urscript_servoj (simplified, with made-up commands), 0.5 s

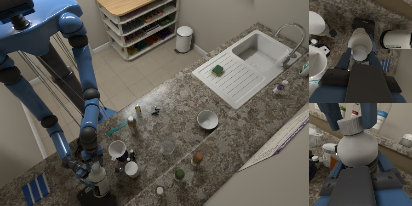R joints 2 24 67 91 -30 -119, 777 -128 167, 88 47 2, 40 -78 47, 89. L joints -23 56 60 10 -88 23, 736 -100 249, 35 -34 -87, -9 -94 33, 56. Torso joints 761. Base. Camera 1105 78 1215, -43 28 -86, 60 80 -4
right: servoj([0.0321, 0.4187, 1.1690, 1.5878, -0.5174, -2.0722])
right: rq_move(15)
left: servoj([-0.3928, 0.9771, 1.0433, 0.1830, -1.5350, 0.4039])
left: rq_move(103)
set_torso([0.761])
set_base([0.000, 0.000, 0.0000])

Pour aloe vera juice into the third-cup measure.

right: servoj([0.0318, 0.4167, 1.1738, 1.5904, -0.5172, -2.0774])
right: rq_move(30)
left: servoj([-0.3901, 0.9724, 1.0523, 0.1872, -1.5373, 1.4375])
set_base([0.000, 0.000, 0.0001])
